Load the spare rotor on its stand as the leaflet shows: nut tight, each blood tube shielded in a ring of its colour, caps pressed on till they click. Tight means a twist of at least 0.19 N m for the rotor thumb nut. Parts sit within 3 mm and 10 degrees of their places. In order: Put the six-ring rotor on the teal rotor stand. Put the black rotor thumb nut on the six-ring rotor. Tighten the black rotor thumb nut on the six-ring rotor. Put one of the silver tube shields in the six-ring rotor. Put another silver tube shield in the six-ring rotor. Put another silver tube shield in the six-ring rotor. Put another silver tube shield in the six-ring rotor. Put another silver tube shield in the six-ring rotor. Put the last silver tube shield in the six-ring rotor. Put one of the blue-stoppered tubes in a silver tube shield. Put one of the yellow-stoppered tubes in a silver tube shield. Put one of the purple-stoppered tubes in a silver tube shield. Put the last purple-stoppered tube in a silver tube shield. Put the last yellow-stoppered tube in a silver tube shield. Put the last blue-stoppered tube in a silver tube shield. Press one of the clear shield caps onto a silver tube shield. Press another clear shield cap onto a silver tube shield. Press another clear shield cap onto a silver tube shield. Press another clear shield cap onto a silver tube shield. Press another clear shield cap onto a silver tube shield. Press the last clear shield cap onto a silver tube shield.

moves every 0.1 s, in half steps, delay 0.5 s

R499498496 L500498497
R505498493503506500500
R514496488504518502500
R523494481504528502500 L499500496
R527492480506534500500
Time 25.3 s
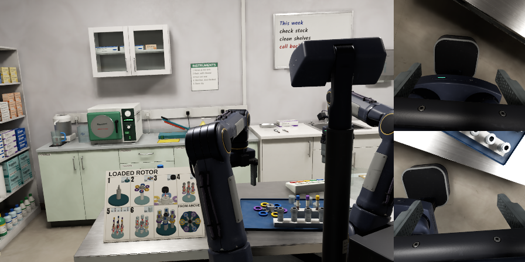C511 R626587537500600500590500543110e636543460 L531599507500600500590500543110e505542433

R529492478507536502500
R529492478507536502500
R529492478506536500500
R532492479507536499500
R532494479507536499500
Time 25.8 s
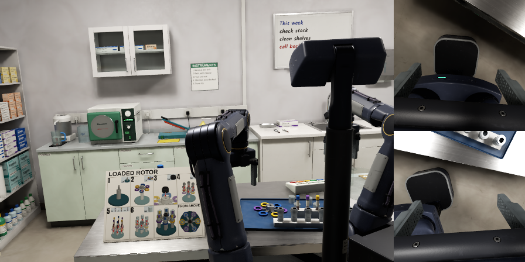C511 R630587534499600503596500528110e636543457 L531599507500600500590500543110e505542433

R532494479507536499500
R529492478507536499500
R529492478506536498500
R532492479506536498500
R532492479506534498500
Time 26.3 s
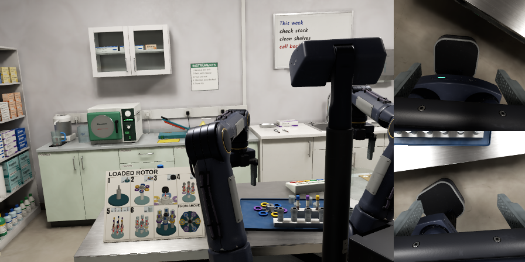C511 R638585529501600509600500495110e635543448 L531599507500600500590500543110e505542433

R533492477506536498500
R532494479506536498500
R532494479506536495500
R530492477506536495500
R532492476505536496500
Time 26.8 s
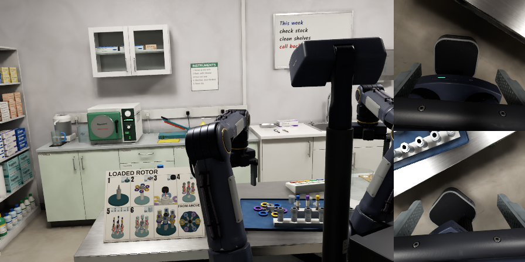C511 R645584525505599514594500465110e632543441 L531599507500600500590500543110e505542433

R532492476505536496500
R532492479505536493500
R533492477505536493500
R527494480503530495500
R520496483502524496500
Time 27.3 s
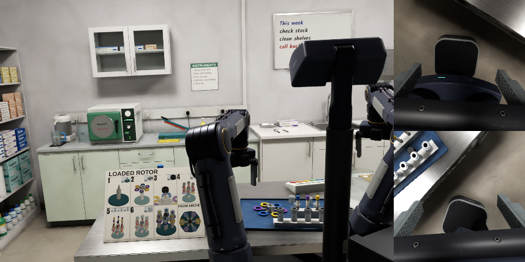C511 R655582519514598516574500433110e629543436 L531599507500600500590500543110e505542433

R512496490500514497500
hold
R500498497500502500500
hold
hold
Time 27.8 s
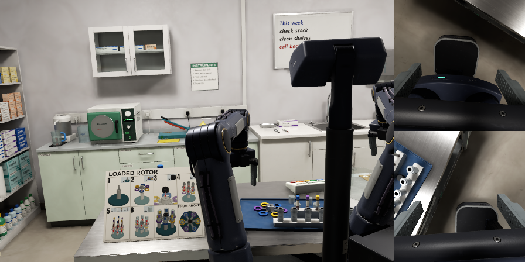C511 R663580513523596514550500413110e625543434 L531599507500600500590500543110e505542433

R500494497 L499492498
R500480497e497482500 L499478498e500482500
R499462498e497464500 L500464497e500464500
R497452497e497456500 L500454497e499456498
R499456496e500458500 L499456496e500458500
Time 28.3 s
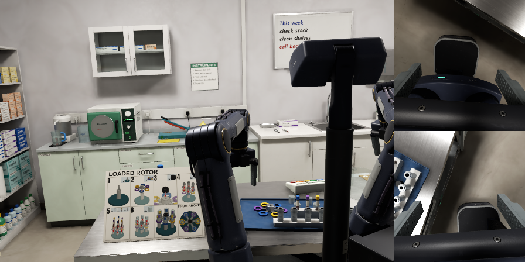C511 R664580513525596513546500411110e624543434 L531599507500600500590500543110e505542433

R500462497e500458497 L497462497e499458498
R500478497e500470497 L499478498e500470500
hold
hold
L500498497
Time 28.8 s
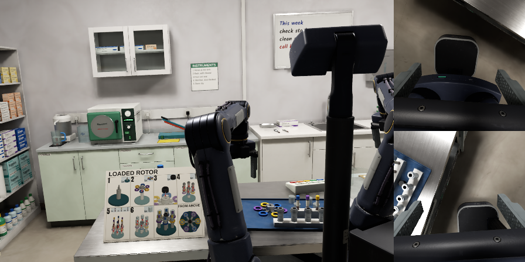C511 R664572513525596513546500411110e623537434 L531591507500600500590500543110e505536433

hold
R499498498
B501501500
B502504500
B505507501
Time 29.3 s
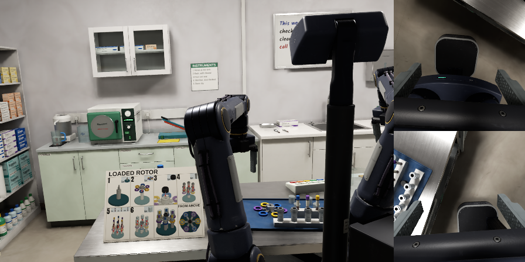C511 R665568512524596512546500411110e623531434 L531587507500600500590500543110e505530433

B508511501
B510515502
B512519502
B515522502
B517525502
B519529503
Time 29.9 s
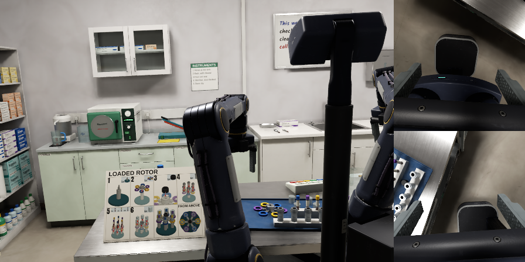C511 R663568513524596513546500411110e622531434 L530587507500600500590500543110e504530433

B522533504
B524536504
B526538504
B528542504
B529543504
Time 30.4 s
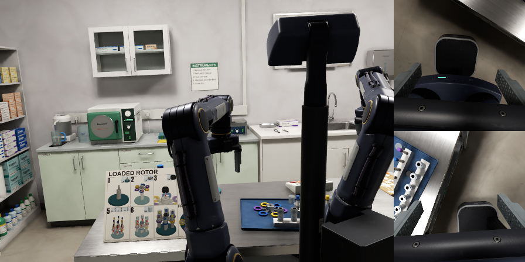C511 R651568515524596513547500411110e609531437 L518587508500600500590500544110e491530434

B531547505
B533549505
B534551505
B536554505
B537556506
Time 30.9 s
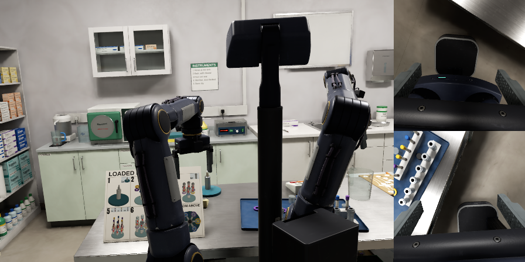C511 R624568520524596513548500412110e585531441 L491587511500600500589500545110e467530437

B539558506
B540559506
B541561506
B541562506
B542563506
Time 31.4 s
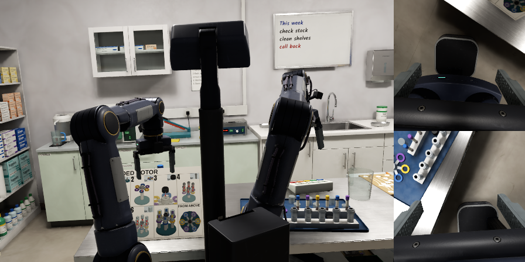C511 R591568526524596514550500413110e553531445 L458587514500600500588500547110e435530439

B542563506
B542563507
B542563507
B542563506
B542563506
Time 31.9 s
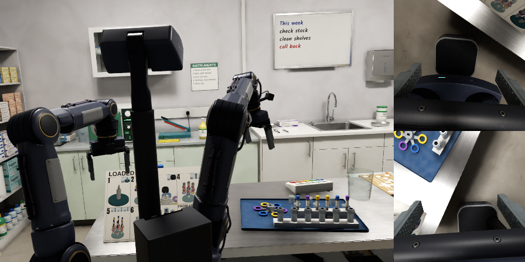C511 R550568531524596514551500414110e514531450 L417587517500600500587500549110e396530441

B542564507
B542563507
B541561506
B539559506
B538558506
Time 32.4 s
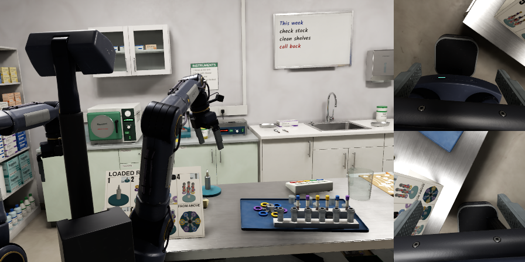C511 R506568537523596515554500416110e473531455 L374587519500600500586500551110e355530443

B538556505
B538555505
B535552506
B534551505
B532549505
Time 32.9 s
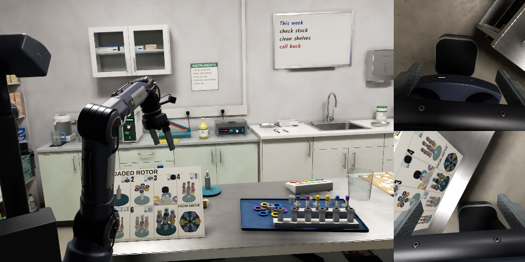C511 R464568541523596515556500417110e432531458 L332587520500600500585500553110e315530443

B531547505
B528542504
B527540504
B525537504
B523534504
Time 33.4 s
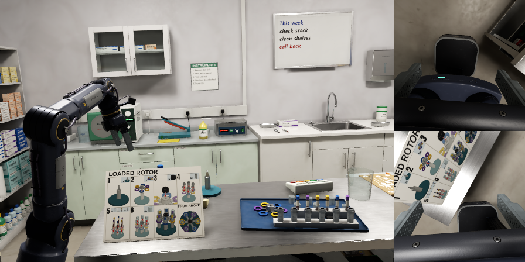C511 R427568543523596516557500418110e397531460 L295587520500600500584500555110e280530443

B521531503
B518527502
B516524502
B514521502
B511517502
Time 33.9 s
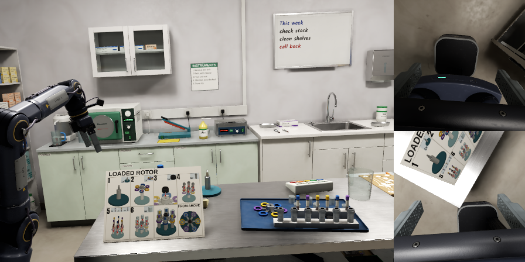C511 R397568545522596516559500419110e369531461 L266587519500600500583500556110e252530442

B509513502
B506509501
B504506500
hold
B503499500
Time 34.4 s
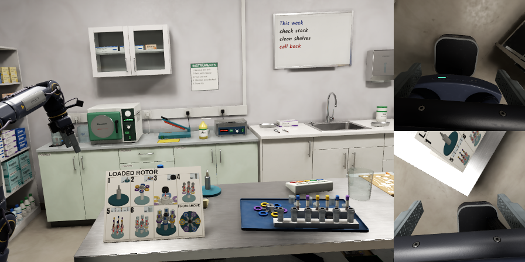C511 R379568545522596516559500419110e351531461 L248587518500600500582500557110e235530441

B506497499
B510496498
B514494497
B519492497
B523490496
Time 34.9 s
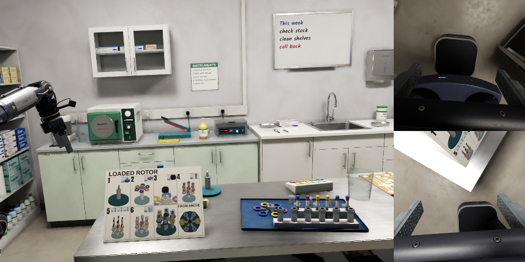C511 R373568545522596516560500420110e346531461 L243587518500600500582500557110e229530441

B527488495
B531487494
B535486494
B537484493
B542482492
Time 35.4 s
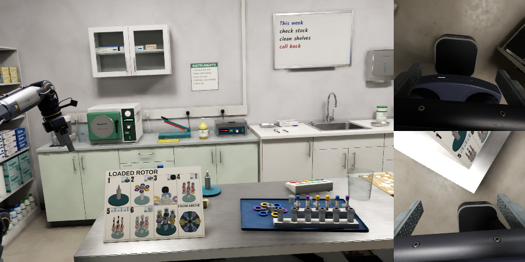C511 R373568551522596516559500419110e345531468 L242587525500600500583500556110e228530448

B545481492
B548480491
B551478491
B554477490
B556476490
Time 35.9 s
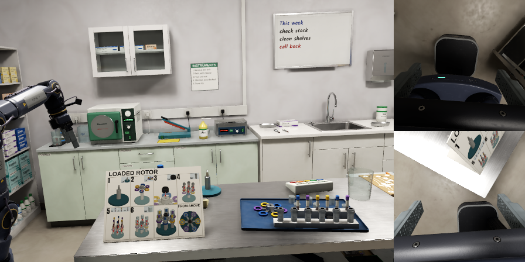C511 R372568566523596516557500418110e341531485 L240587542500600500584500555110e225530468

B560475489
B562474489
B563473488
B566472488
B566472488
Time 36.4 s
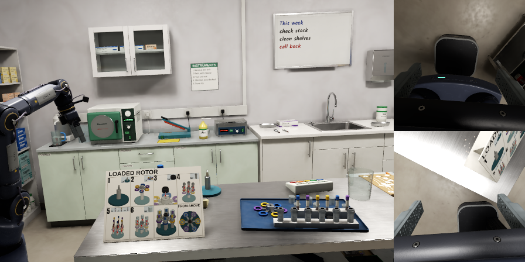C511 R370568593523596515554500416110e337531511 L238587574500600500586500552110e220530498

B568471488
B568470487
B569470487
B570470487
B569471488
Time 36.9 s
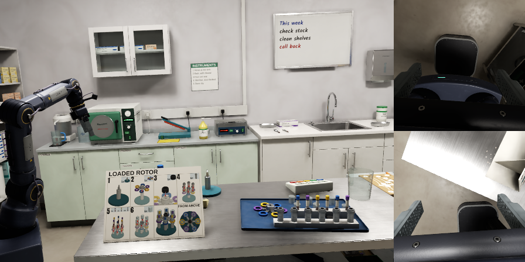C511 R370568622524596514551500414110e333531545 L237587608500600500588500548110e216530537

B570470487
B569470487
B569470487
B569471488
B569471488
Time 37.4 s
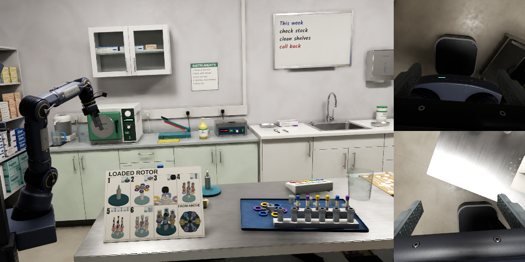C511 R371568662524596513547500412110e331531583 L238587655500600500590500544110e213530580

B566472488
B565472488
B562473488
B560474489
B559475489
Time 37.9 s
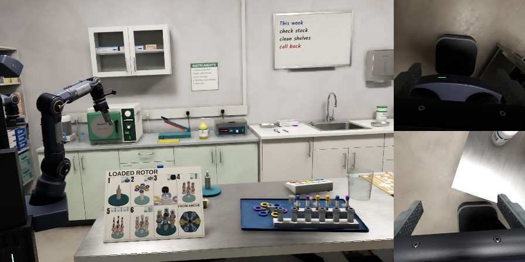C511 R374568694525596512543500410110e330531621 L240587693500600500592500540110e212530624

B557476490
B554477490
B552478491
B548480491
B545481492
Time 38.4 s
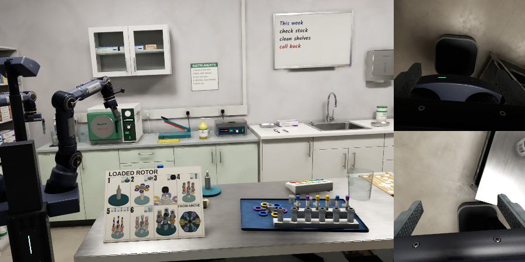C511 R378568731525596510538500408110e331531656 L245587736500600500594500535110e213530665

B541483492
B539484493
B535485494
B531487495
B526489495
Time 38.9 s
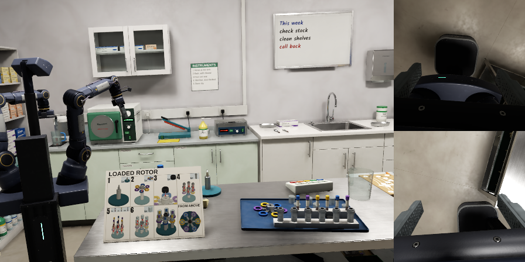C511 R382568756526596510535500406110e333531686 L249587766500600500595500532110e215530698

B523490495
B519492496
B515494497
B510496498
B506497499
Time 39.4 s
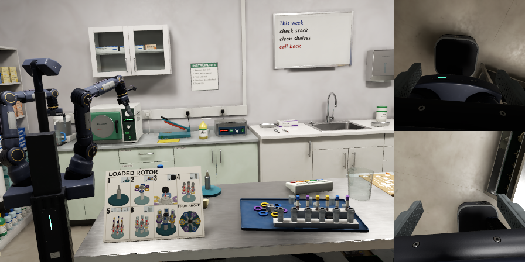C511 R387568778526596509533500405110e335531706 L254587791500600500596500529110e218530721

hold
hold
hold
hold
hold
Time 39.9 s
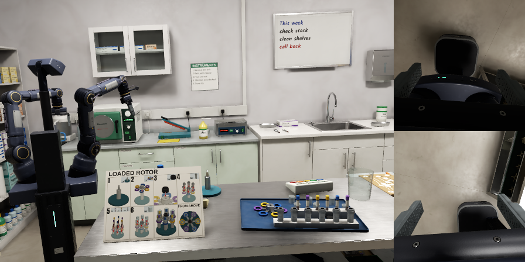C511 R389568786526596508531500405110e336531715 L256587802500600500596500528110e219530732

hold
hold
B503499502
B510495507
B521490514
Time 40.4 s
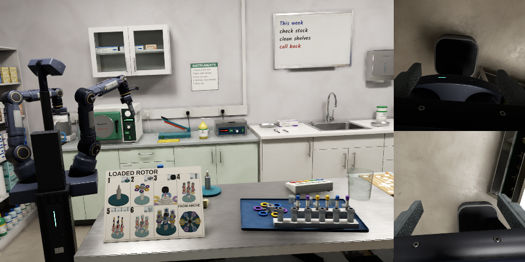C511 R389568787526596508531500405110e336531716 L256587802500600500596500528110e219530733

B531486520
B540483526
B547480531
B553477535
B558475538
B561474540
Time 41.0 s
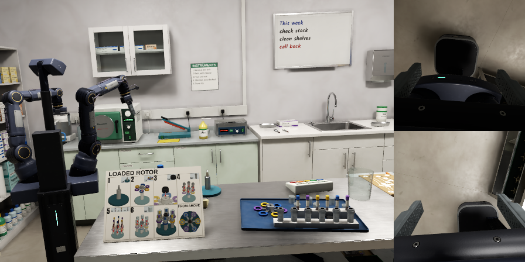C511 R388568790526596509533500405110e337531721 L255587804500600500596500529110e219530736

B563473541
B561474540
B557476538
B553477535
B547480531
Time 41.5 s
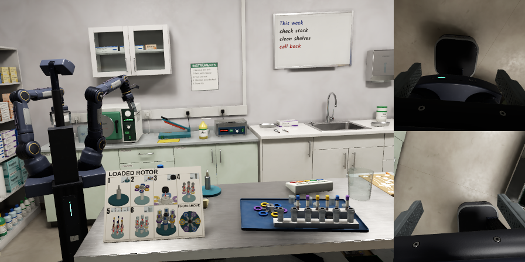C511 R380568834525596512544500410110e338531756 L247587830500600500591500541110e219530757

B537484524
B528487518
B519491513
hold
B500498501
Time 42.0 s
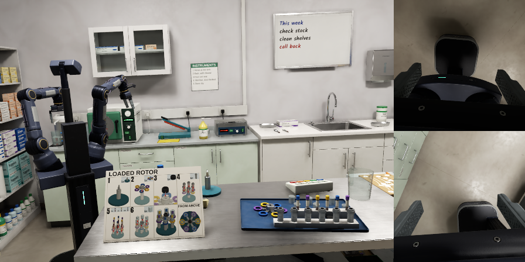C511 R364568881523596515557500418110e333531798 L232587859500600500584500554110e216530782

B495495501
B492491503
B489486505
B487482507
B484478508
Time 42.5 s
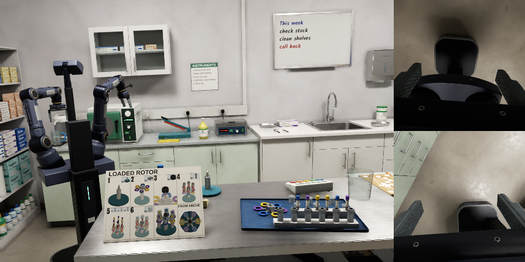C511 R355568901522596517562500421110e329531815 L225587870500600499581500559110e214530792

B481475509
B477471510
B475468512
B472464513
B470460514
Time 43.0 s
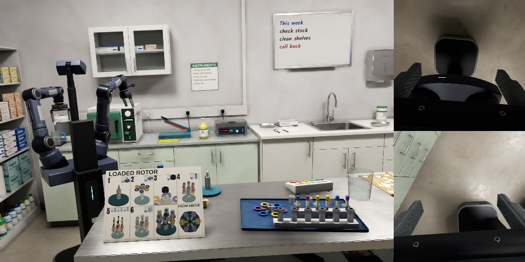C511 R360568901522596517562500422110e337531816 L230587869500600500580500560110e221530791

B468457515
B466455516
B464452517
B462450518
B460448519
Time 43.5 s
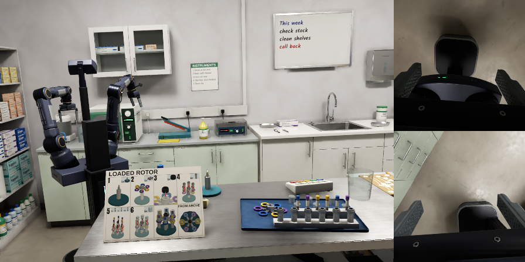C511 R377568904521596518566500425110e356531818 L249587866500600500577500563110e242530788

B459446520
B458444520
B456441521
B456440521
B455439522
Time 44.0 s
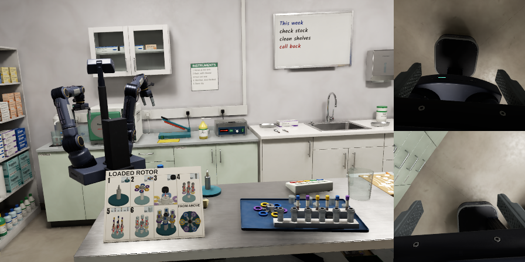C511 R401568910520596519570500429110e386531823 L276587864500600500573500568110e273530786

B455440521
B454439522
B454439522
B456441521
B456441521
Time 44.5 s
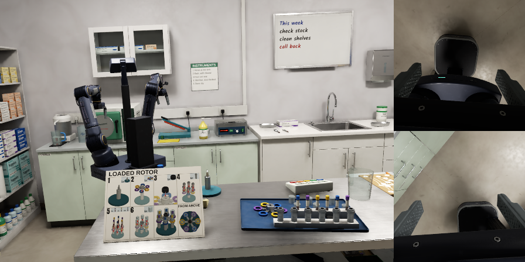C511 R430568919518596521576500435110e421531831 L308587864500600500568500573110e312530786

B456440521
B457443520
B459445520
B460447519
B460447519
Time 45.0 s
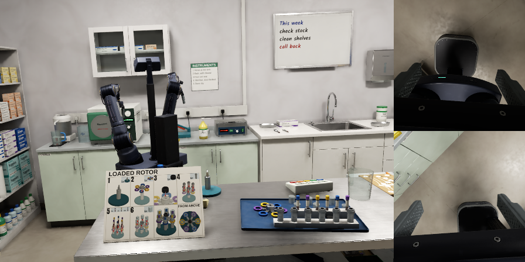C511 R460568931516596522581500441110e458531843 L344587866500600500562500579110e353530789

B462450518
B465454517
B467456516
B469459515
B470460514
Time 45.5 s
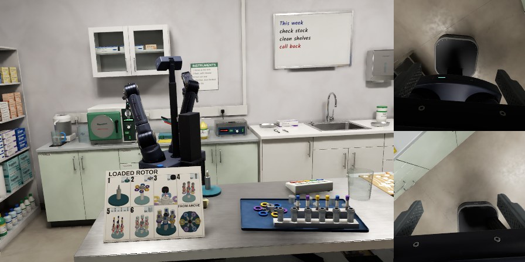C511 R487568945515596523585500447110e492531856 L375587871500600500556500583110e391530795

B474465512
B476469511
B479473510
B481476509
B485480507
